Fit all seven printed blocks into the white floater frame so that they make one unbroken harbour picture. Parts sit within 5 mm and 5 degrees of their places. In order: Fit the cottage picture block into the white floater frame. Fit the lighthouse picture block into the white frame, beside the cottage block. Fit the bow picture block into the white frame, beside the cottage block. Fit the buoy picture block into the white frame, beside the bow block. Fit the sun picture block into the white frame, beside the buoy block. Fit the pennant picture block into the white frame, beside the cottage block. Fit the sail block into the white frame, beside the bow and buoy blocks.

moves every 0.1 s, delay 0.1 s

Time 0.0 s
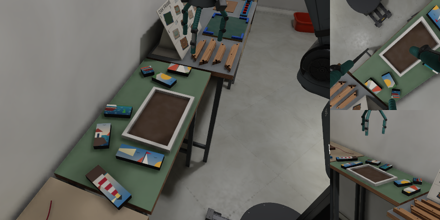C545 R531608441500600500464500407128e575522404

hold
B504500496
B516500486
B531500473
B544501461
B554502452
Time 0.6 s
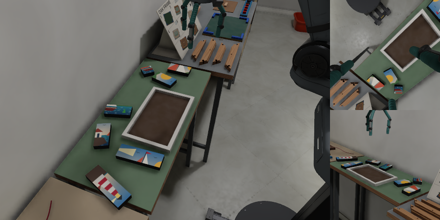C545 R527608453499600500457500409128e568522413

B559504448
B558506448
B551508453
B542508461
B529506473
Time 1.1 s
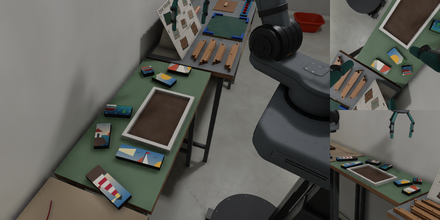C545 R519608483500600500442500419128e553522436

B514504486
hold
hold
hold
hold
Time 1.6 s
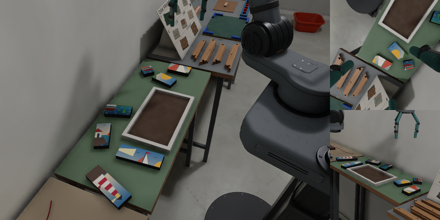C545 R519608485500600500440500420128e551522438

hold
hold
hold
hold
hold
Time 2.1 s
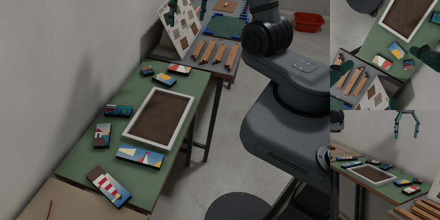C545 R519608486500600500440500420128e551522438

hold
R500503500
R500509500e500509500
R500516500e500518500
R500523500e500522500
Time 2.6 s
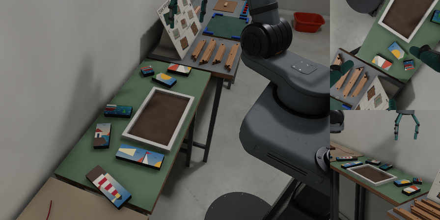C545 R519612486500600500440500420128e551526438

R500526500e500521500
R500524500e500521500
R500521500e500521500
R500521500e500521500
R500521500e500521500
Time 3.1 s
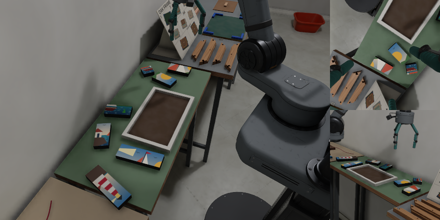C545 R519625486500600500440500420128e551537438

R500520500e500521500
R500520500e500521500
R500517500e500521499
R500511500e501517499
hold
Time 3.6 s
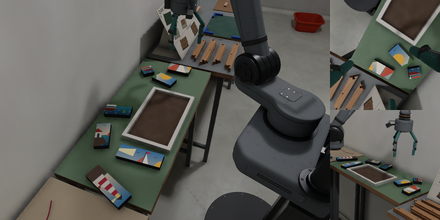C545 R519634486500600500440500420128e551548438

hold
hold
hold
hold
R494502493500502500465
R486505485500504500500
